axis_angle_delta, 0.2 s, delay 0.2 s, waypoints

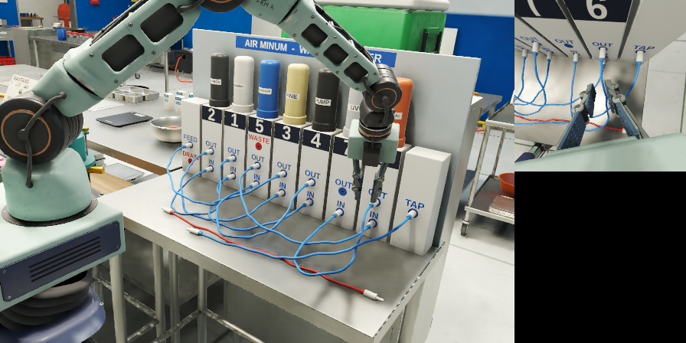R 578 -343 172, 40 14 -91, 36 -93 1, 23. Base. Camera -316 -682 563, 76 55 -36, 60 -80 5

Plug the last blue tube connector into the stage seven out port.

position: -4.4 8.5 -1.5; rotation: 0.02 0.02 1.00 18.1
base: 0.0 0.0 0.1
